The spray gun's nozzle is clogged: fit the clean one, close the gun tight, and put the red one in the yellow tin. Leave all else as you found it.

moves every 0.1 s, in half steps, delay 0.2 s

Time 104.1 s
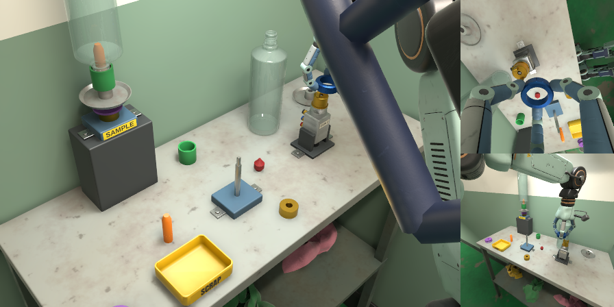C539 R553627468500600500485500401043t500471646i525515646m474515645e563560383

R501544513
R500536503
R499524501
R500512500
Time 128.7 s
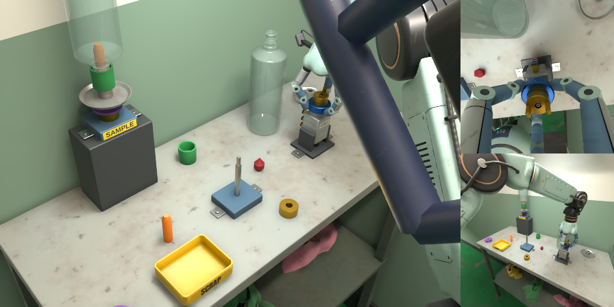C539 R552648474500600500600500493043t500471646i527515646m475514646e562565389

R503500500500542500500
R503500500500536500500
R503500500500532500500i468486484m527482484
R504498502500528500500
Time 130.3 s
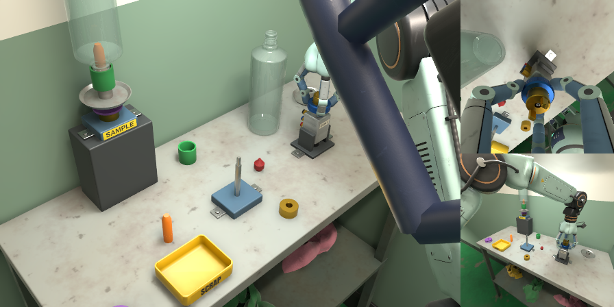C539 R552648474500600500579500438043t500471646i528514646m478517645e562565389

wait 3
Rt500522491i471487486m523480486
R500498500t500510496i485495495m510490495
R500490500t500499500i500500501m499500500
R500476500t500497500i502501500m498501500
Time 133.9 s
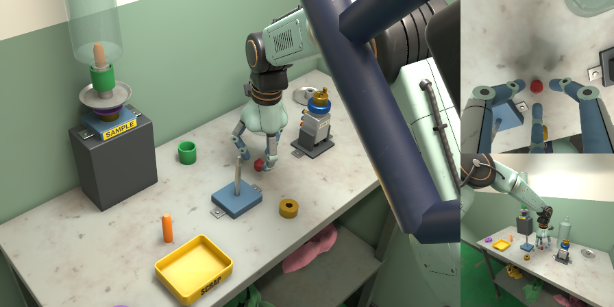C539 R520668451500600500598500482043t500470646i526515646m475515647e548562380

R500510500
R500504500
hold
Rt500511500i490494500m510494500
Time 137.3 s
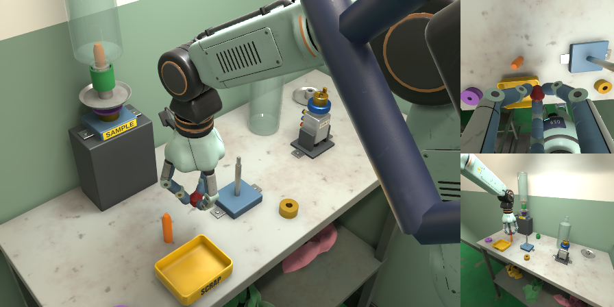C539 R489650398500600500599500513016t500484645i514508645m486508646e549547350

R499524457499494501500
R500518473499496501500
R501512486
R502504496499498499500
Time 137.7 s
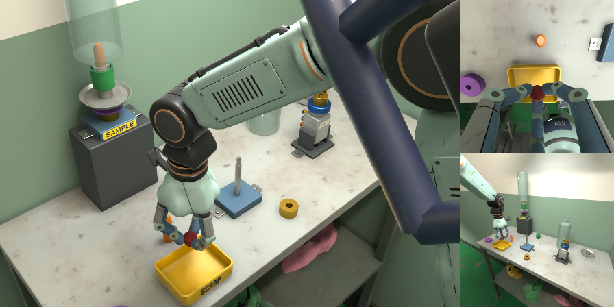C539 R487658384500600500598500521016t500484645i514508645m486508646e550545346

hold
R500500500500500500500
hold
hold
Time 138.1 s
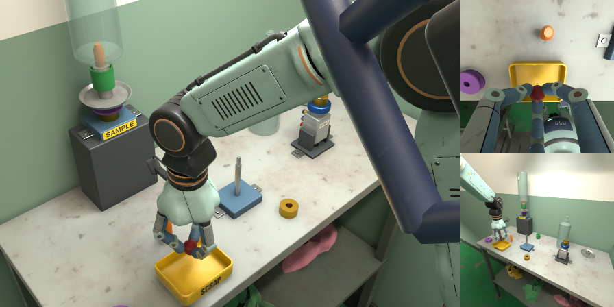C539 R488659382500600500598500522016t500484645i514508645m486508646e549546346

R501510499
R504520499
R504526499
R503528500
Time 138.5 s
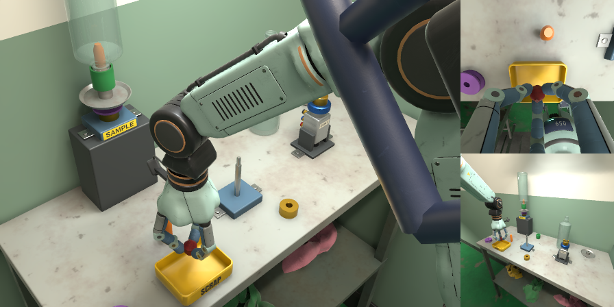C539 R488660382500600500598500522016t500484645i514508645m486508646e549546346

R501530499
R500530500
R500524500
R500520500
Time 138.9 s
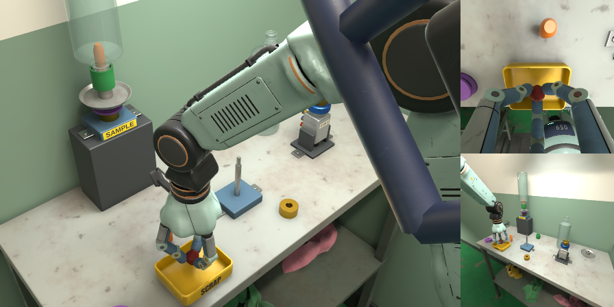C539 R488667382500600500598500522016t500484645i514508645m486508646e546548348

R500516500
R500510500t500515493i482490490m519489489
R500506500t500505498i494496497m507496497
Rt500499500i501500500m499500500
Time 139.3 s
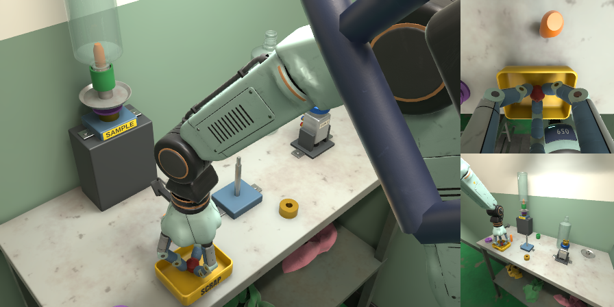C539 R488671382500600500598500522016t500484645i514508645m486508646e544549350

Rt500497500i502501500m497501500
Rt500496500i503502500m497502500
hold
Rm499501500
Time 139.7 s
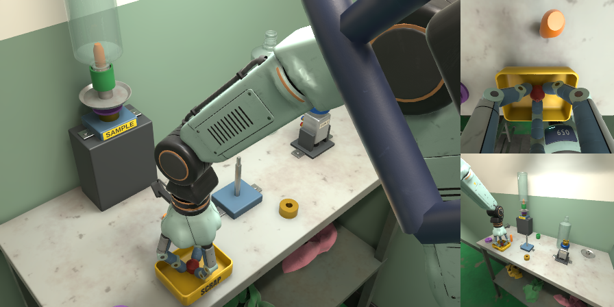C539 R488671382500600500598500522021t500482646i516509646m484509646e544549350

Rt500499500m498501500
Rt500498500i501501500m498501500
Ri501501501
Rt500498501
Ri501501501m498501501
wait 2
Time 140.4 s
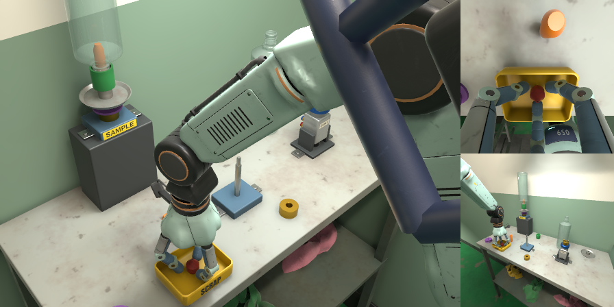C539 R488671382500600500598500522029t500477646i520511647m481511646e544549350

hold
R500490500
R500476500t500495500i505503500m495502500
R501456499t500483500i515509500m485508500
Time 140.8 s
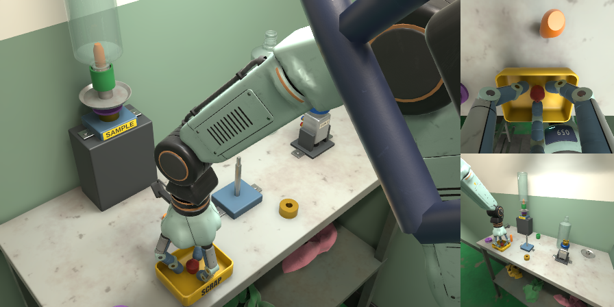C539 R488671382500600500598500522030t500477647i520511647m480512647e544549350

R501436499t500481500i517510500m484509500
R509418495500498500500
R519408491
R529410484
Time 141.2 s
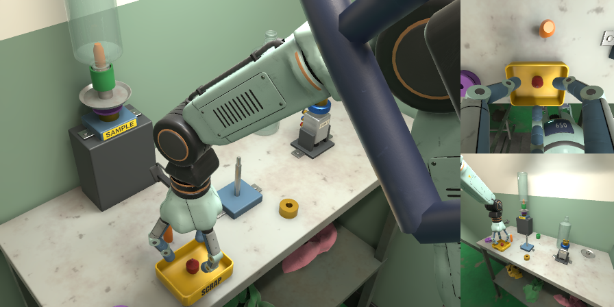C539 R489660382500600500598500522061t500460647i533519647m467519647e549546347

R535424479
R532444479
R528458483
R522472488
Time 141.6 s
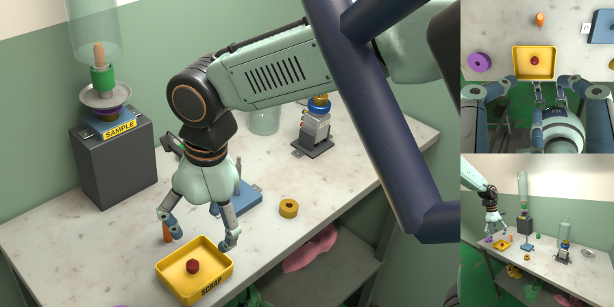C539 R495642378499600500597500522070t500457647i537522647m463521647e562541339

R514484492
hold
R500498500
hold
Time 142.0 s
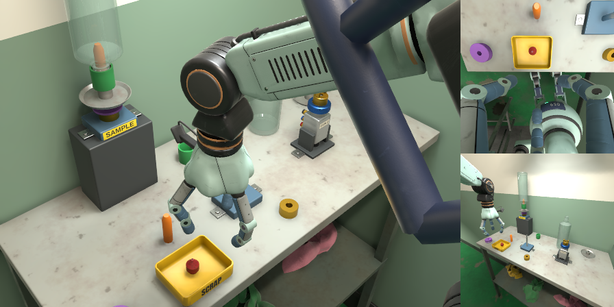C539 R499636376500600500597500522070t500457647i537522647m463521647e569539335

hold
hold
hold
hold
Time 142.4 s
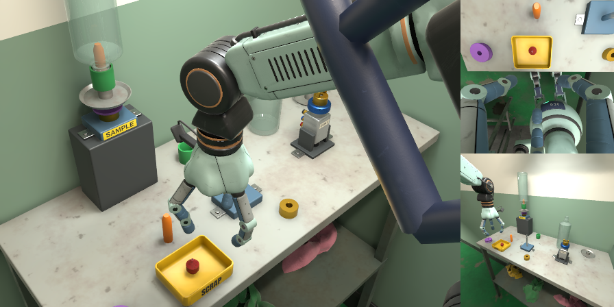C539 R499636376500600500597500522070t500457647i537522647m463521647e569539335

hold
hold
hold
hold
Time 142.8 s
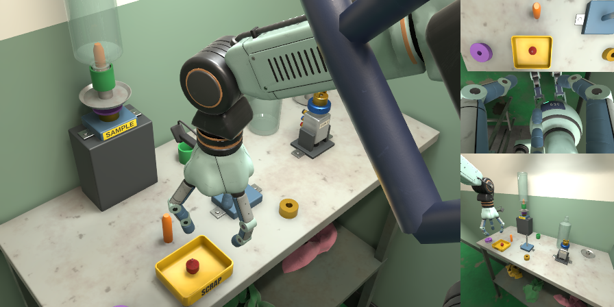C539 R499636376500600500597500522070t500457647i537522647m463521647e568539335

done
